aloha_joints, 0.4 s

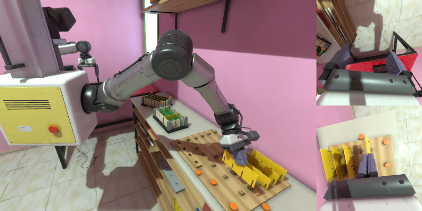R joints 42 141 -105 102 85 -55 -56, -151 -756 144, -53 -24 -82, -41 91 0, 2. L joints 113 19 -87 99 113 -97 82, 449 12 336, 0 0 -100, 0 100 0, 94. Torso joints 218. Base. Camera -563 -456 557, 91 0 -41, 0 -100 -1
[1.964, 0.331, -1.510, 1.728, 1.971, -1.693, 1.432, 1.00, 0.731, 2.453, -1.839, 1.773, 1.485, -0.953, -0.976, 0.02, 0.218, 0.000, 0.000, 0.000]

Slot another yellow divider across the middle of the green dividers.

[1.965, 0.331, -1.510, 1.726, 1.971, -1.694, 1.431, 1.00, 0.622, 2.493, -1.651, 1.840, 1.638, -1.114, -0.877, 0.00, 0.218, 0.000, 0.000, 0.000]
